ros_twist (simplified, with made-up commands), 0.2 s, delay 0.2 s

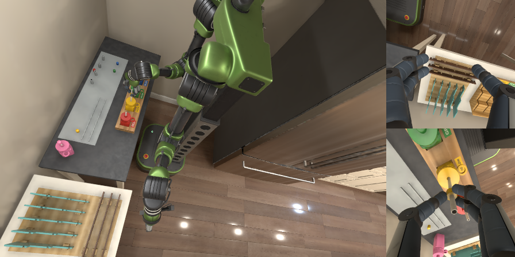R 354 10 1050, -6 5 -100, -94 34 7, 7, tips 0 -13 146, 12 11 146, -12 11 147. L 117 632 1151, 0 0 -100, -22 97 0, 70, tips 0 44 146, 12 -43 147, -12 -43 147. Base. Camera 213 655 2012, -24 -46 -85, -94 -13 33

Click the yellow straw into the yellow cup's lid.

right_twist: {linear: {x: -0.001, y: 0.001, z: -0.128}, angular: {x: 0.00, y: 0.00, z: 0.00}}
right_gripper: {position: 0.000}
right_thumb: {thumb_x: 0.000, thumb_y: 0.000, thumb_z: 0.000}
right_index: {index_x: 0.000, index_y: 0.000, index_z: 0.000}
right_middle: {middle_x: 0.000, middle_y: 0.000, middle_z: 0.000}
left_twist: {linear: {x: 0.000, y: 0.000, z: 0.000}, angular: {x: 0.00, y: 0.00, z: 0.00}}
left_gripper: {position: 0.070}
left_thumb: {thumb_x: 0.000, thumb_y: 0.000, thumb_z: 0.000}
left_index: {index_x: 0.000, index_y: 0.000, index_z: 0.000}
left_middle: {middle_x: 0.000, middle_y: 0.000, middle_z: 0.000}
cmd_vel: {linear: {x: 0.000, y: 0.000}, angular: {z: 0.00}}
